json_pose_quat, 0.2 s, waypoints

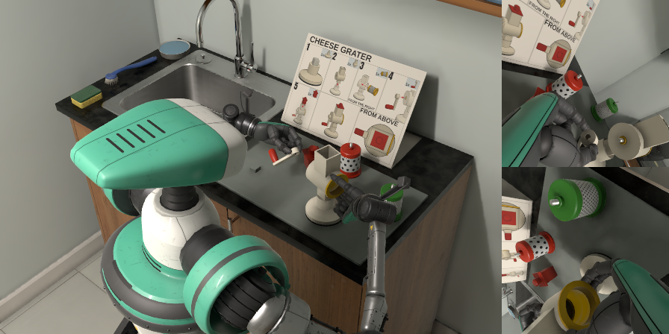R 489 56 137, 0 100 0, 34 1 -94, 67, tips 15 7 124, 24 88 125, 6 88 125, -10 43 56, -22 42 51. L 494 261 131, -14 -98 -12, -97 12 21, 8, tips 15 -31 124, 15 -64 125, 7 -45 63, -10 -42 56, -22 -41 51. Base. Camera -317 -853 1201, 40 66 -63, 84 -54 -4
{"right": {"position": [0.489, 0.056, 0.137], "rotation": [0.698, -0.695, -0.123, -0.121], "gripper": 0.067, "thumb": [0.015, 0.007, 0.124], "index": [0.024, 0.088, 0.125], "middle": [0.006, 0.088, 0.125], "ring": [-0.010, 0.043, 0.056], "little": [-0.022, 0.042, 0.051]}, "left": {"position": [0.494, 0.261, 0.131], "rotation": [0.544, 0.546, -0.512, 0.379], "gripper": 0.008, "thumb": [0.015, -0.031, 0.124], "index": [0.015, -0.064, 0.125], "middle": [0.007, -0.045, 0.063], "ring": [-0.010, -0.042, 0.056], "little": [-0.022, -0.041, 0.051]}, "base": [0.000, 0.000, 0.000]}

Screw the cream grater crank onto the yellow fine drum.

{"right": {"position": [0.489, 0.056, 0.138], "rotation": [0.700, -0.693, -0.121, -0.119], "gripper": 0.053, "thumb": [0.017, 0.031, 0.122], "index": [0.023, 0.076, 0.125], "middle": [0.006, 0.078, 0.124], "ring": [-0.010, 0.042, 0.056], "little": [-0.021, 0.041, 0.053]}, "left": {"position": [0.498, 0.239, 0.134], "rotation": [0.596, 0.541, -0.418, 0.422], "gripper": 0.000, "thumb": [0.016, -0.051, 0.118], "index": [0.019, -0.044, 0.118], "middle": [0.007, -0.044, 0.063], "ring": [-0.010, -0.043, 0.056], "little": [-0.021, -0.041, 0.052]}}
